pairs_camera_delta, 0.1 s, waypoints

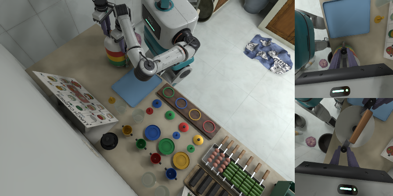R -249 -416 1119, -4 41 91, -49 79 -37, 25. L -132 -293 1067, -4 41 91, -69 65 -33, 25. Base. Camera 1045, 4 -41 -91

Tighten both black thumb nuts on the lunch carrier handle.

R: position x=+0 y=+0 z=+0 rotation rx=+0.1 ry=-1.6 rz=-3.6 grip=+8 | L: position x=+0 y=-1 z=-1 rotation rx=+0.2 ry=-1.7 rz=-3.7 grip=+6 | base forward=+0 left=+0 turn_left=+0.0
